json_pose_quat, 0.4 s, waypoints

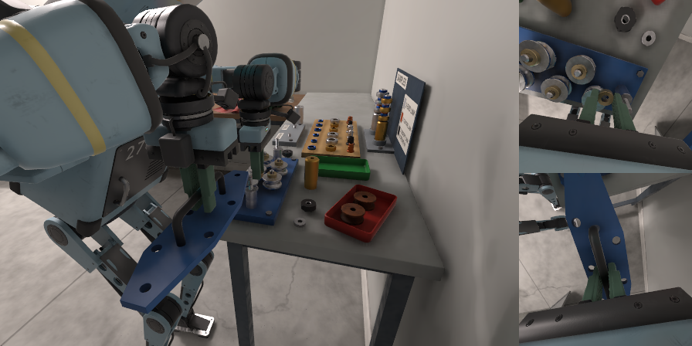R 391 -253 170, 0 2 -100, 100 -1 0, 12. L 395 7 95, 1 -1 -100, 6 -100 1, 24. Base. Camera 569 -535 374, -27 85 -45, 96 28 -4
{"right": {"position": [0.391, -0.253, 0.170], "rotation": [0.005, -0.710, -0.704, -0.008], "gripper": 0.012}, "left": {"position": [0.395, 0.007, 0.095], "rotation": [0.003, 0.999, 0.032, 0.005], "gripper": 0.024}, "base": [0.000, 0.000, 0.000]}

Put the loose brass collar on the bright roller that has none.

{"right": {"position": [0.390, -0.253, 0.174], "rotation": [0.007, -0.710, -0.704, -0.003], "gripper": 0.000}, "left": {"position": [0.362, 0.022, 0.099], "rotation": [0.001, 1.000, -0.002, 0.001], "gripper": 0.014}}
